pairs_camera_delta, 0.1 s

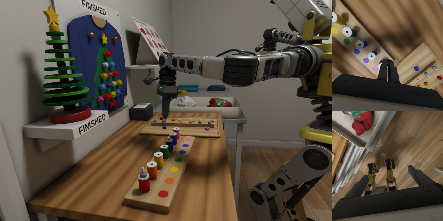R 600 -230 1114, 5 96 27, 82 -20 54, 110. L -4 12 768, -6 97 23, -32 -24 92, 5. Base. Camera 356, -5 -96 -27

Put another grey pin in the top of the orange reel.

R: position x=+0 y=+0 z=+0 | L: position x=-8 y=+18 z=-50 rotation rx=-0.2 ry=-0.1 rz=-0.1 grip=-5 | base forward=+0 left=+0 turn_left=+0.0
